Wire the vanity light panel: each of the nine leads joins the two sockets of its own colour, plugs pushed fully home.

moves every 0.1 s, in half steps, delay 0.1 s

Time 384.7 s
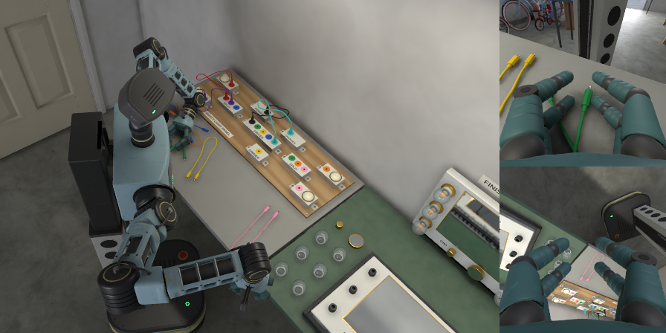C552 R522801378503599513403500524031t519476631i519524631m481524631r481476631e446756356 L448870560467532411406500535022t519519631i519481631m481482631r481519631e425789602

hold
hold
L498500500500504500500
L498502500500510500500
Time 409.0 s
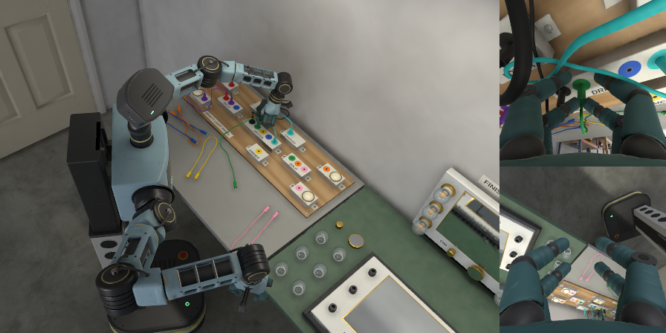C552 R522802378503599513403500524031t519476631i519524631m481524631r481476631e446755356 L539861589471595493524500403026t519521631i519479631m481490626r481507625e481791584

L502484502
L500486500
Lr500485492
hold
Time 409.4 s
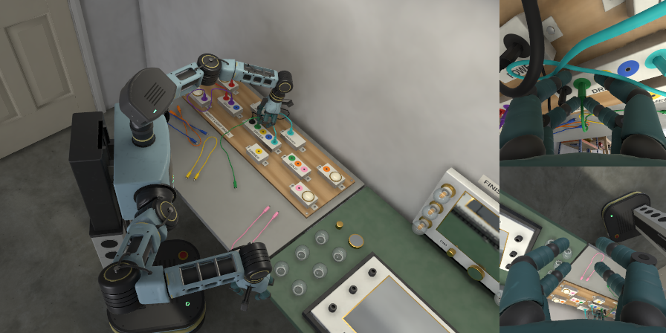C552 R522801379503599513403500524031t519476631i519524631m481524631r481476631e446755356 L539860590471596493524500403026t519521631i519479631m481491628r481508627e480791586

hold
hold
L498490498
L498488498
hold
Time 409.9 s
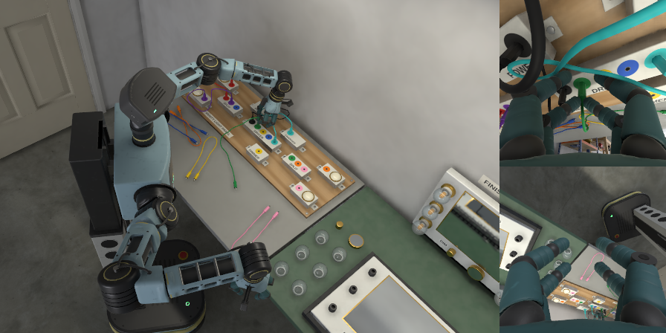C552 R522801379503599513403500524031t519476631i519524631m481524631r481476631e445755356 L539859590472596493524500403026t519521631i519479631m481491628r481508627e480790586

hold
hold
hold
Le502518496
Le498532496
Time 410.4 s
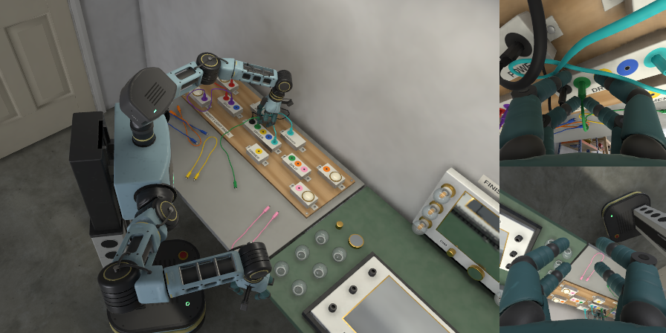C552 R522801379503599513403500524031t519476631i519524631m481524631r481476631e445755356 L539859590472596493524500403026t519521631i519479631m481491628r481508627e479790586

Le498540494
Le502542490
Le504542486
Le504542484
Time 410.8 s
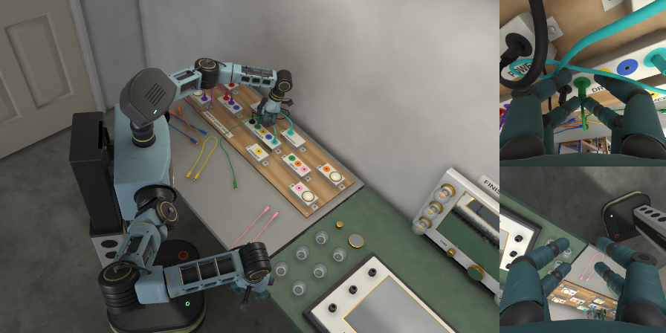C552 R522801379503599513403500524031t519476631i519524631m481524631r481476631e446756356 L539859590472596493524500403026t519521631i519479631m481491628r481508627e478796586

L498494498t500503500i500497500m500483503r500519504e506534484
L498496498m500480503r500522504e506520488
L498498498t500502500m500478503r500524504e506512490
Lm500491501r500509502e504506494
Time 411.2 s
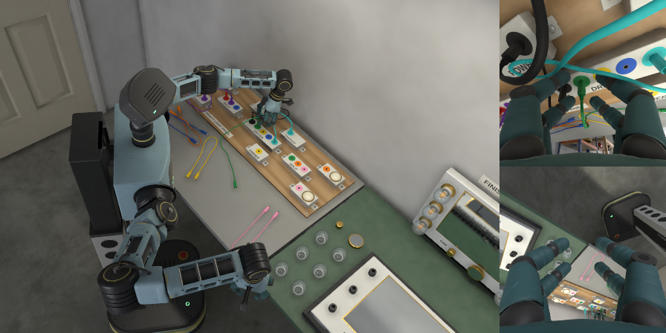C552 R522801378503599513403500524031t519476631i519524631m481524631r481476631e446756356 L539858589472596493524500403031t519524631i519477631m481475631r481525631e478803584

L498498500m500501500r500499500
L498486500t500499500i500501500m500502500r500498500
L498462500t500495499i500507499m500507499r500493499
L498434498500502498500t500492498i500512497m500511497r500489497
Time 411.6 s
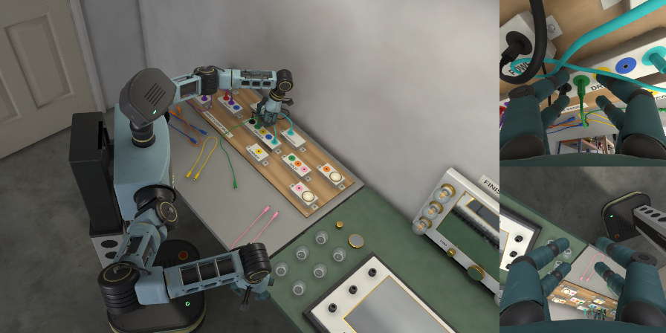C552 R522802378503599513403500524031t519476631i519524631m481524631r481476631e446756356 L539856589472596493524500403029t519522631i519477631m481475631r481526631e478802584

L500410492502504492500t500501500i500499500m500501500r500498500
L504396480504510482500e478462528
L506402468506514472500e470462534
L508422458506518466500e462470534
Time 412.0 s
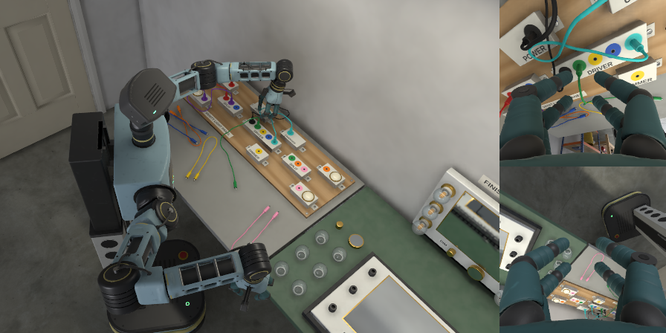C552 R522802378503599513403500524031t519476631i519524631m481524631r481476631e446756356 L540842587478597496521500402027t519522631i519479630m481478631r481522631e477799587

L507448454506520464500m500499500
L509468452504522462500
L507480454502522460500
L507486454500522458500
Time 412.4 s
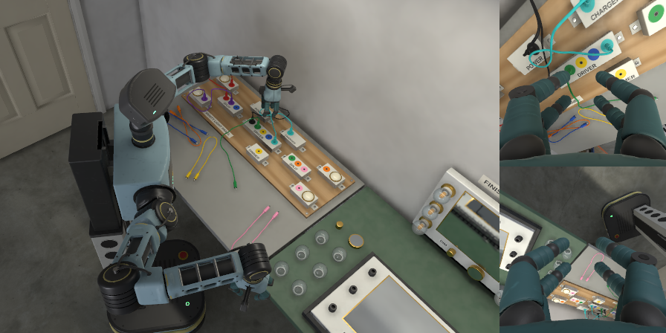C552 R522802378503599513403500524031t519476631i519524631m481524631r481476631e446756356 L542833580500600501509501400030t519523631i519477631m481476631r481523631e470795593

L505488454500520458500
L505488454498520458500
L505488454498522460500
L507488456496522460500
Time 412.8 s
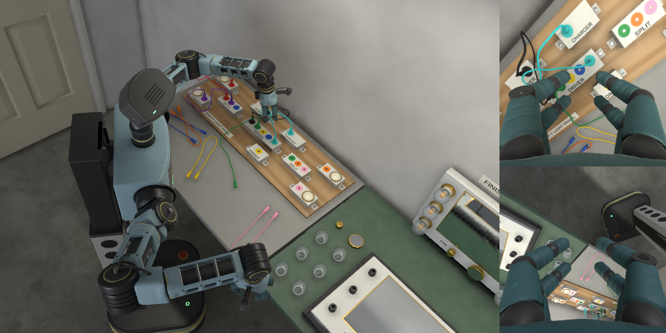C552 R522801378503599513403500524031t519476631i519524631m481524631r481476631e446756356 L544831572525597500497501400030t519523631i519477631m481476631r481523631e462796597

L507490456496522460500
L505490456494522458500
L505492456492522458500
L506490458490522458500
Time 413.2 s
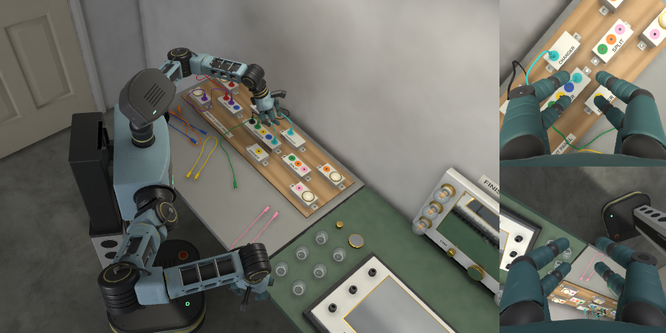C552 R522802378503599513403500524031t519476631i519524631m481524631r481476631e446756356 L546829564547588493484501401030t519523631i519477631m481476631r481523631e454796599

L506492458488522460500
L504492460488522460500
L506494460488522460500
L506492460486522460500
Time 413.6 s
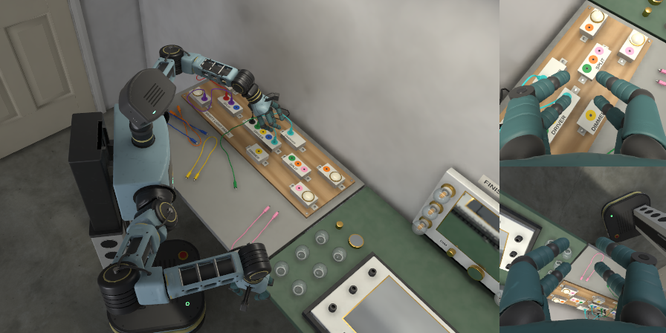C552 R522802378503599513403500524031t519476631i519524631m481524631r481476631e446756356 L548828556564574481471500404030t519523631i519477631m481476631r481523631e446795602

L506494460486522462500
L506494462484522462500
L504496462482522462500
L504496462480524462500
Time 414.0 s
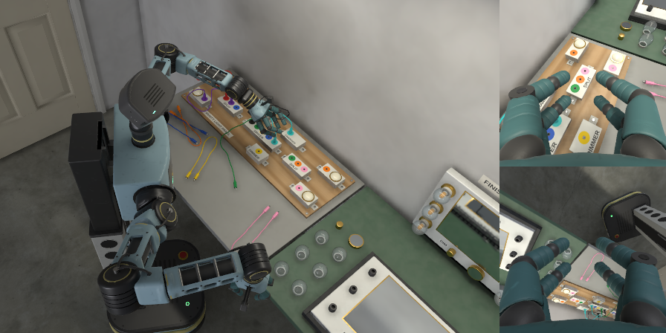C552 R522802378503599513403500524031t519476631i519524631m481524631r481476631e446756356 L550826548577553464457500410030t519523631i519477631m481476631r481523631e439794602

L500498460480526466500
L496500460482528468500
L488504464484528474500
L478508468486532478500
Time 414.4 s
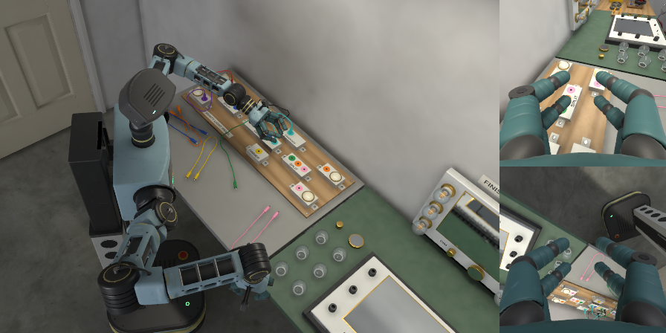C552 R522802378503599513403500524031t519476631i519524631m481524631r481476631e446756356 L550826541578535448445500417030t519523631i519477631m481476631r481523631e438795602

L466510468488538484500
L452512469492544490500
L442514471498546496500
L436518475504546502500
